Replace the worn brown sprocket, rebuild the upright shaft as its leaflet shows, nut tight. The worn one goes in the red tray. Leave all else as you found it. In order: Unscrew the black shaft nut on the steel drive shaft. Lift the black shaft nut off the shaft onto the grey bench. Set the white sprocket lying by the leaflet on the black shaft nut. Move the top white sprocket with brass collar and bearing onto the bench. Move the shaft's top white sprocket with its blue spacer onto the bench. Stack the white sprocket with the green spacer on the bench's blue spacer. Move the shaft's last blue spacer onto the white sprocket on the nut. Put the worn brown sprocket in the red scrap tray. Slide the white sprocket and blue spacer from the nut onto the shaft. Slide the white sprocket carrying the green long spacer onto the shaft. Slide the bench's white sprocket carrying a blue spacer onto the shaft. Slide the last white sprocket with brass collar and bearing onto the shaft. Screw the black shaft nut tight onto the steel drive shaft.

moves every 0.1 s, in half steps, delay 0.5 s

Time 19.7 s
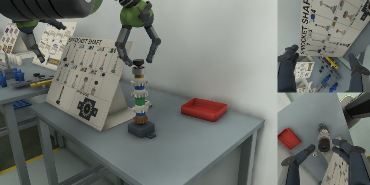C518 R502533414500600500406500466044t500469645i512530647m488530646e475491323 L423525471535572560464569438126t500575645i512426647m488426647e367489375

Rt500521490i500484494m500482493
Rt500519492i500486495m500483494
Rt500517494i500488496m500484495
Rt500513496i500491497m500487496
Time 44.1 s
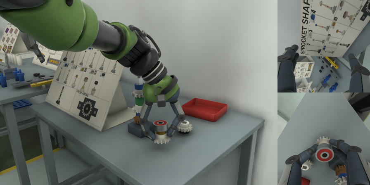C518 R514578388500600500400500500028t500479645i512523647m488523647e465488316 L424524470535572560464569438126t500575645i512426647m488426647e367489375

R499504498501500502500
R501516497504500505500
R501526497504500507500
R499530498
R499526498
hold
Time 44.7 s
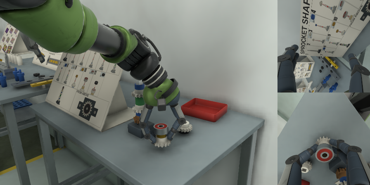C518 R514579388500600500400500500028t500479645i512523647m488523647e465488316 L424525470535572560464569438126t500575645i512426647m488426647e367489375

hold
hold
hold
Rt500524489i500479492m500477491
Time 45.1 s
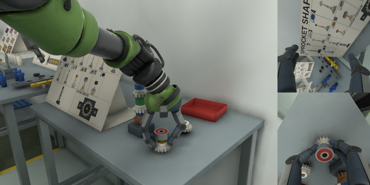C518 R514583388497600502400497500028t500479645i512523647m488523647e464488317 L423525470535572560464569438126t500575645i512426647m488426647e367489375

Rt500511495i500490496m500489496
Rt500495500i500504499m500503499
Rt500489501i500508500m500508500
Rt500488502i500510500m500510500
Rm500508500
Rt500497500i500503500m500503500
hold
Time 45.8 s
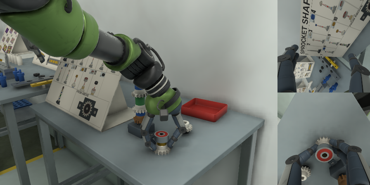C518 R515585388497600502400497500028t500478644i512523647m488523647e464489318 L423525470535572560464569438126t500575645i512426647m488426647e367489375

R500492500t500503499i500498500m500498500
R500480500t500507499i500495499m500495499
R500458500t500502500i500498500m500498500
R498430501t500506499i500495499m500495499
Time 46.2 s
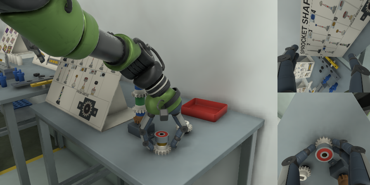C518 R515585388497600502400497500046t500468646i512531647m488531647e464489318 L423525470535572560464569438126t500575645i512426647m488426647e367489375

R492406507500496500500t500497501i500501501m500501501
R483390520499490498500m500501500
R473380536497484499500
R464378547497480497500i500501500
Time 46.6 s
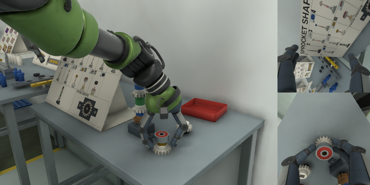C518 R515583388497600502400497500042t500471645i512529646m488530646e464489318 L424525470535572560464569438126t500575645i512426647m488426647e367489375

R460376554497478497500
R459380557499478496500
R460400561499480498500
R464434566500484500500
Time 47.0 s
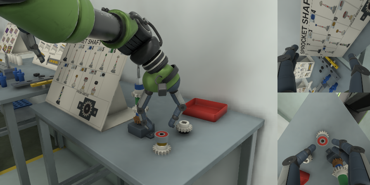C518 R513568389498600502400498497042t500470646i512529647m488529647e463487313 L423525470535572560464570438126t500575645i512426647m488426647e367489375

R470476570498488501500
R475512575
R482538564
R489550545
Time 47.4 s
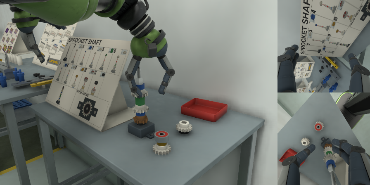C518 R507548398500600501401500485044t500469646i512530647m488530646e469487311 L424525470535572560464569438126t500575645i512426647m488426647e367489375

R495552523
R496546508
R498532501
R499518498
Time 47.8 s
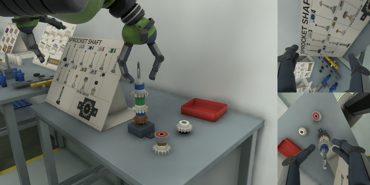C518 R502545409500600500402500479044t500469646i512530647m488530646e474490319 L423525470535572560464569438126t500575645i512426647m488426647e367489375

R499508498
hold
hold
hold
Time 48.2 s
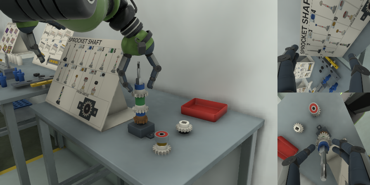C518 R501553414500600499402500479044t500469646i512530647m488530646e476491325 L424525471535572560464569438126t500575645i512426647m488426647e367489375

R500500500t500505500i500496500m500496500
R502500499t500513500i500488500m500488500
Ri500488500
Rt500506500i500489500m500489500
R500500500i500499499m500499499
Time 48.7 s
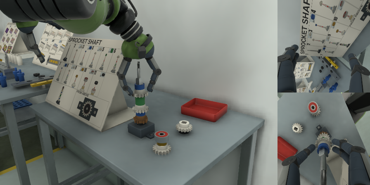C518 R501554414500600500402500478044t500469646i512530647m488530646e476491325 L423525471535572560464569438126t500575645i512426647m488426647e367489375

Rt500512495i500491496m500491496
Rt500523489i500483493m500483493
Rt500531484i500476490m500476490
Ri500475490
Rm500475490
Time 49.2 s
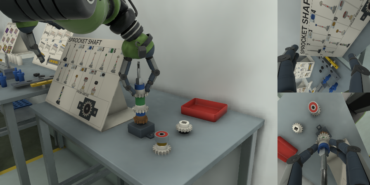C518 R502554414500600500402500478028t500478646i512522648m488523647e476491325 L423524470535572560464569438126t500575645i512426647m488426647e367489375

R499490498
R499476498
R499450498
R499426498
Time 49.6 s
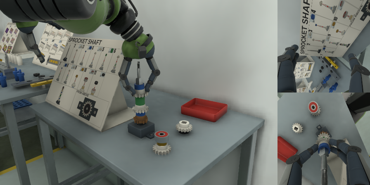C518 R502554414500600500402500478027t500479645i512523647m488524647e476491325 L424525471535572560464569438126t500575645i512426647m488426647e367489375

R500400500
R499386498
R497384497
R494396487500500500500
R485430465
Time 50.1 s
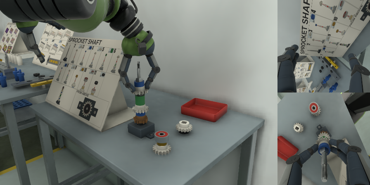C518 R502551414500600500402500478027t500479645i512523647m488524647e476491325 L423525471535572560464569438126t500575645i512426647m488426647e367489375

R474472443
R467526429
R464568425
R467600435
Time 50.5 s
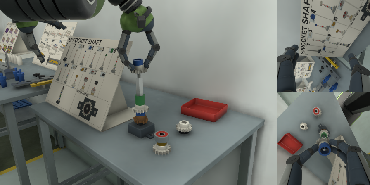C518 R502534414500600500402500479027t500479645i512523647m488524647e476492325 L423525471535572560464569438126t500575645i512426647m488426647e367489375

R471618448
R476628463
R481634472
R482636476
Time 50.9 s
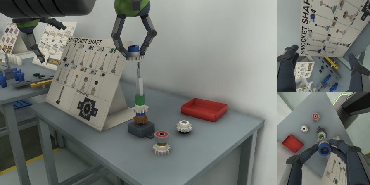C518 R498527407500600500402500478027t500479645i512523647m488524647e476490319 L423525471535572560464569438126t500575645i512426647m488426647e367489375

R482634476
R483626478
R486612481
R489586485
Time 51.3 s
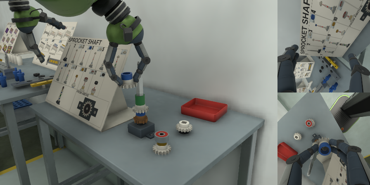C518 R494545398500600500402500479027t500479645i512523647m488524647e479486308 L423524470535572560464570438126t500575645i512426647m488426647e367489375

R491560490
R494534494
hold
hold
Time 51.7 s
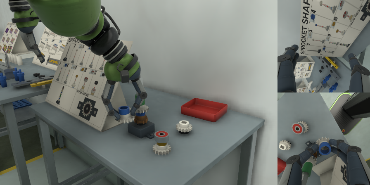C518 R491567394500600500402500479027t500479645i512523647m488524647e481486309 L423525470535572560464569438126t500575645i512426647m488426647e367489375

hold
hold
R502510499499500503500
R502522499497500503500
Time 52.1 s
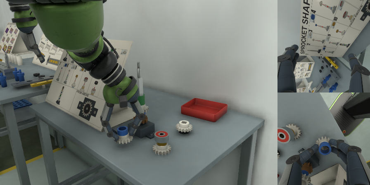C518 R489579392500600500402500478027t500479645i512523647m488524647e482487311 L424524470535572560464569438126t500575645i512426647m488426647e367489375

R502530499
R500530500
R500520500498502501500
R500510500
hold
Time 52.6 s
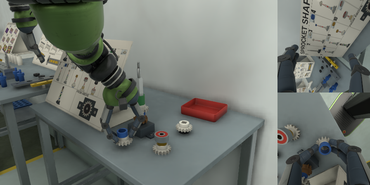C518 R489580392500600500402500478027t500479645i512523647m488524647e482487311 L423524470535572560464569438126t500575645i512426647m488426647e367489375

hold
hold
Rt500527487i500477491m500477491
Rt500514494i500487495m500487495
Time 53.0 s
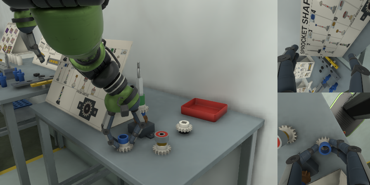C518 R490584392499600498402498479027t500479645i512523647m488524647e481488313 L423525470535572560464569438126t500575645i512426647m488426647e367489375

R499498498t500499500i500500499m500498499
Rt500493501i500504500m500503500
R500498500t500492501i500505500
Rt500492501i500505500m500504500
Rt500497500i500502500m500502500
hold
R500492500t500493500i500508500m500508500
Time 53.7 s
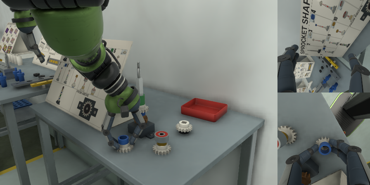C518 R490585392498600498402498479028t500479645i512523647m488524647e481488314 L423525470535572560464569438126t500575645i512426647m488426647e367489375

R500480500t500491500i500510500m500510500
R500458500503502501500
R501436502505508503500
R504428507509516503500
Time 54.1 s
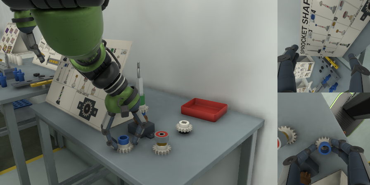C518 R490584392498600498402498479039t500471646i512527647m488527647e481488314 L423524470535572560464569438126t500575645i512426647m488426647e367489375

R508436512516526505500
R509450516521534506500
R510462518523540505500
R510468518525542505500
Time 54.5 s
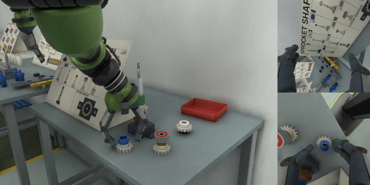C518 R490582392498600498402498479054t500464646i512535647m488535647e481488313 L423525471535572560464569438126t500575645i512426647m488426647e367489375

R510470518526542502500
R510470518525540500500
R510468518525540500500
R510470518525540499500
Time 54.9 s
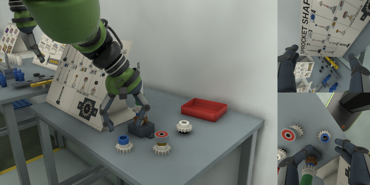C518 R491571394496600506400496491057t500462646i512537647m488537647e480486308 L423524470535572560464570438126t500575645i512426647m488426647e367489375

R508470518526540496500
R508472520525540494500
R511472522525540494500
R516480531524536495500
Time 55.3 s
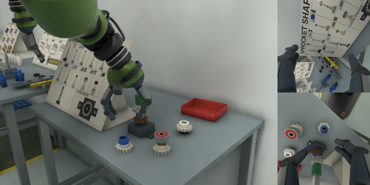C518 R492566398497598521401494514057t500462646i512537647m488537647e479485306 L423525470535572560464569438126t500575645i512426647m488426647e367489375

R525496540521534493500
R533516551515526493500
R539536557509516495500
R534546550
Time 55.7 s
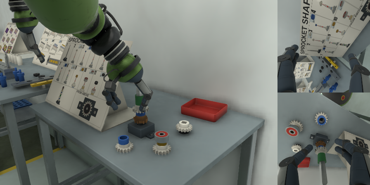C518 R494561401505594535407492535057t500462646i512537647m488537647e481485305 L423524470535572560464569438126t500575645i512426647m488426647e367489375

R523546533
R511536515
hold
hold
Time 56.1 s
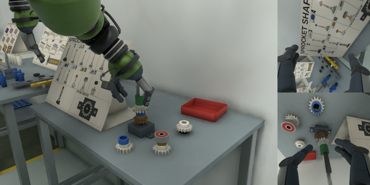C518 R498560407515588544415489551057t500462646i512537647m488537647e481486309 L423524470535572560464569438126t500575645i512426647m488426647e367489375

hold
hold
R498502501t500504500i500496500m500496500
R499502503t500505500i500495500m500495500
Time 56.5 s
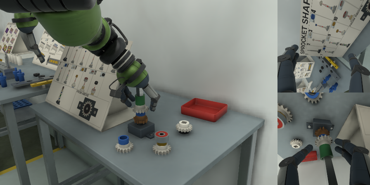C518 R502567414518588545416489554057t500462646i512537647m488537647e478489316 L423525471535572560464569438126t500575645i512426647m488426647e367489375

Rt500505500m500495500
Rt500505500i500495500m500495500
Rt500505500i500495500m500495500
Rt500504499i500497499m500497499
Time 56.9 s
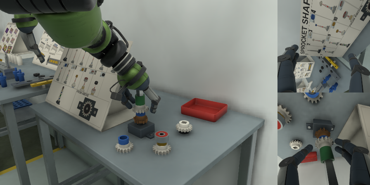C518 R502568414518588545416489553057t500462646i512537647m488537647e478489317 L423524470535572560464569438126t500575645i512426647m488426647e367489375

Rt500511497i500492498m500492498
R499498498t500514496i500489498m500490498
R499488498t500512497i500489498
R499474498i500488498m500494499
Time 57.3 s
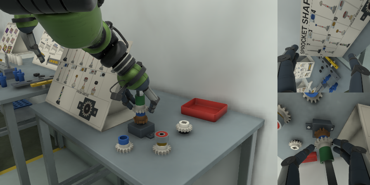C518 R502568414518588545416489553046t500468646i512532647m488531647e478489317 L423525471535572560464569438126t500575645i512426647m488426647e367489375

R499446498t500508498i500490498m500499500
R497418499t500505499i500492499m500501500
R497392499t500503500i500493499m500503501
R497376499t500502500i500494499m500503501
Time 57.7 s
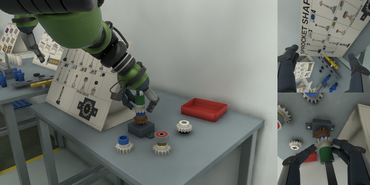C518 R502568414518588545416490553037t500473645i512531646m488523645e478489317 L424525471535572560464569438126t500575645i512426647m488426647e367489375

R499366498t500501500i500495499m500504501
R499366498
R496374493t500501500i500496499m500503500
R491390484i500495499
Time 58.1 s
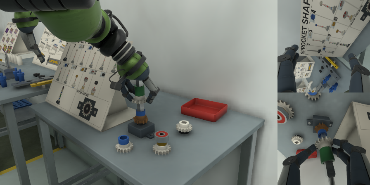C518 R502559414518588545416489553037t500473645i512531647m488522645e478489315 L424525471535572560464569438126t500575645i512426647m488426647e367489375

R479430460t500503499m500501500
R466474439t500505499i500494499m500498500
R461534428t500506499i500493499m500497500
R463578430t500506499i500492499
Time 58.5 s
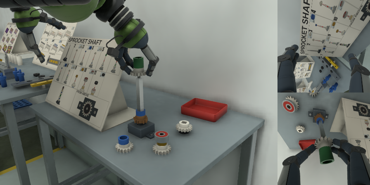C518 R502538414518588545416489553040t500471645i512531647m488525646e478488312 L423525470535572560464569438126t500575645i512426647m488426647e367489375

R469612441
R474628450t500504499i500493499
R479636458t500502500i500494499m500501500
R480638462t500501500i500495499m500502500
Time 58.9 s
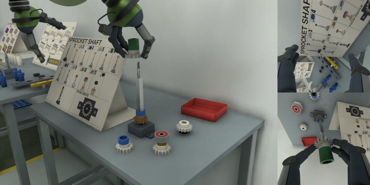C518 R499528408518588545416490553040t500471645i512530647m488526646e480486308 L423525471535572560464569438126t500575645i512426647m488426647e367489375

R481632466
R482620470i500496499m500502500
R487594477t500501500
R490566482
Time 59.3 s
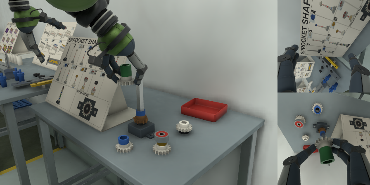C518 R494545398518587545416490554038t500472645i512531647m488524646e488482300 L423524470535572560464570438126t500575645i512426647m488426647e367489375

R495536489t500503499i500495499
Rt500504499m500499500
Ri500495499
Rt500504499i500494499
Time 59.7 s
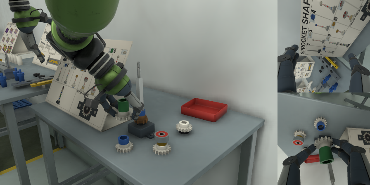C518 R491566393518587545416490553040t500471646i512531647m488526646e493482302 L424524470535572560464569438126t500575645i512426647m488426647e367489375

Rm500499500
hold
R500506500i500495499
R499516503
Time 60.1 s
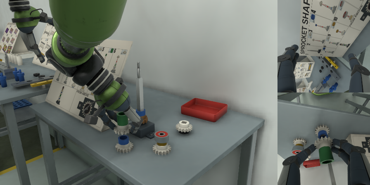C518 R490573391518587545416490553040t500471645i512530647m488526646e494483305 L424524470535572560464569438126t500575645i512426647m488426647e367489375

R499526503t500503499
R499530503t500502500m500501500
R498526501
Rt500503500i500494499
R497508499m500499500
Rt500504499m500499500
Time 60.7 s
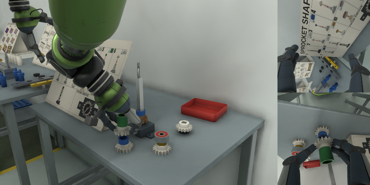C518 R490574392518588545416489553039t500472645i512531647m488525646e494483305 L424524470535572560464569438126t500575645i512426647m488426647e367489375

Ri500495499
R500500500t500503499m500501500
Rt500502500i500497500m500501500
Rt500501500i500499500
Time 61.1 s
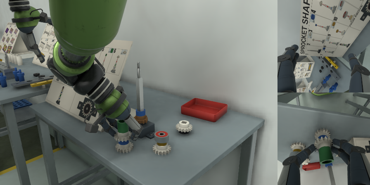C518 R490578392518588545416490553040t500471646i512530647m488526646e493484307 L424525470535572560464569438126t500575645i512426647m488426647e367489375

R500498500t500499500i500501500
Rt500498500i500502500m500502500
Rt500496500i500503500m500503500
Rt500495500i500504500m500505500
Rt500493500i500506500m500509500
Ri500504500
Rt500496500i500502500
Rt500499500i500499500m500502501
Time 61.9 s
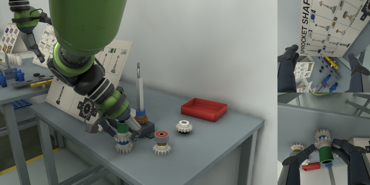C518 R490578392518588545416489553042t500470646i512532647m488527646e493484307 L423524470535572560464569438126t500575645i512426647m488426647e367489375

R500490500
R500478500t500501500
R499456498
R499432498
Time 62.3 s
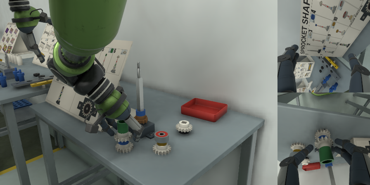C518 R490578392518588545416489553055t500463646i512537647m488534646e493484307 L424524470535572560464569438126t500575645i512426647m488426647e367489375

R502420508
R508420518501502502500
R518436545501504502500
R530456570503506501500
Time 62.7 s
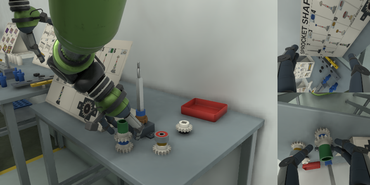C518 R490576392518588545416489553056t500463646i512536647m488536647e493484307 L424524470535572560464569438126t500575645i512426647m488426647e367489375

R540484588503508501500
R549510589
R550532579
R547544563
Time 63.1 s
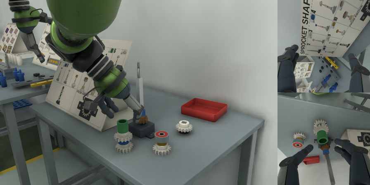C518 R491564394517588545416489554055t500463646i512536647m488536647e494482303 L424524470535572560464570438126t500575645i512426647m488426647e367489375

R535546544
R520542523
R507530510
hold
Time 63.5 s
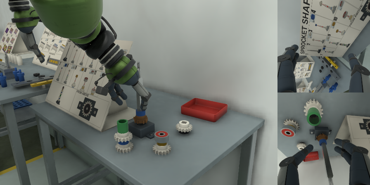C518 R497562407518588545418487557055t500463646i512536647m488536647e483486308 L423524470535572560464569438126t500575645i512426647m488426647e367489375

hold
hold
hold
Rt500506500i500494500m500494500
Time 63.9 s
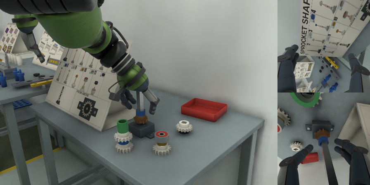C518 R502569414518588545419488557055t500463646i512536647m488536647e478489317 L424525471535572560464569438126t500575645i512426647m488426647e367489375

Rt500512500i500488500m500488500
R500500500t500512500i500488500m500488500
Rt500512500i500487500m500488500
Rt500506499i500496499m500495499
Rt500501500i500498500
